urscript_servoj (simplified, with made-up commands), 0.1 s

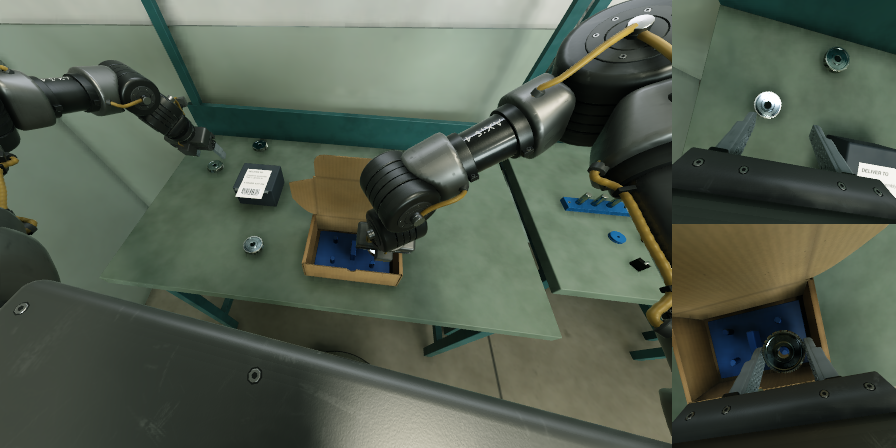R joints 104 -6 -115 122 -70 -19 30, 423 -17 98, 34 3 -94, 10 -100 0, 54. L joints 101 58 -122 78 -47 -1 -62, 633 545 99, 42 4 -91, 10 -99 0, 75. Torso joints 784. Base. Camera 121 16 608, 55 13 -82, 23 -97 0
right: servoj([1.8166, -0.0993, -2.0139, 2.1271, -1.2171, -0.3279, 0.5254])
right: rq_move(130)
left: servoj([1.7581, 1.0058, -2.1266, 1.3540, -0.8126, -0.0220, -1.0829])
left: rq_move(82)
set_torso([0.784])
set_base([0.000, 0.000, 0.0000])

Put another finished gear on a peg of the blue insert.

right: servoj([1.8215, -0.0976, -2.0108, 2.1320, -1.2182, -0.3250, 0.5277])
right: rq_move(153)
left: servoj([1.6830, 0.9789, -2.1301, 1.1922, -0.7030, 0.0476, -1.1604])
set_torso([0.783])
set_base([0.000, 0.000, -0.0001])
